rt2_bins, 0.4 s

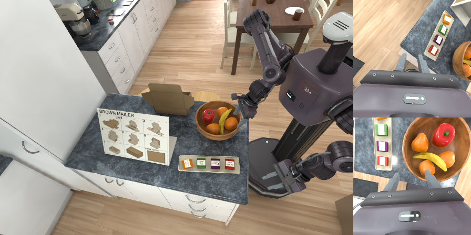R 435 -23 1096, 30 -8 -95, -25 -97 0, 69. L 474 304 1082, 49 -21 -85, 0 -97 24, 30. Base. Camera 813 459 1885, -9 -61 -79, -95 30 -13

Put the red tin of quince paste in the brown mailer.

0 128 128 128 128 128 128 94 128 128 128 128 128 128 185 178 186 104
